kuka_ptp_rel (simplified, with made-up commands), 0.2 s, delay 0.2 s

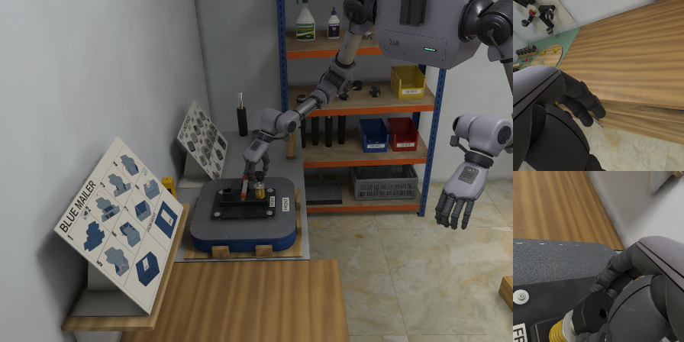R joints -16 24 97 21 -44 4, 390 -409 220, 0 0 -100, 100 0 0, 39, tips 15 19 124, 23 72 125, 5 74 125, -12 43 56, -28 40 51. L joints -14 25 134 16 -81 17, 389 330 417, 0 0 -100, -100 0 0, 60, tips 15 -9 125, 24 -85 126, 5 -85 125, -14 -85 122, -36 -85 110. Torso joints 728. Base. Camera 1329 711 1143, -54 -66 -52, -74 67 -7

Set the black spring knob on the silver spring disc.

R: PTP_REL {A1 0.17, A2 -0.22, A3 -0.56, A4 0.04, A5 0.35, A6 -0.34}
R: GRIP(24.1)
L: GRIP(60.0)
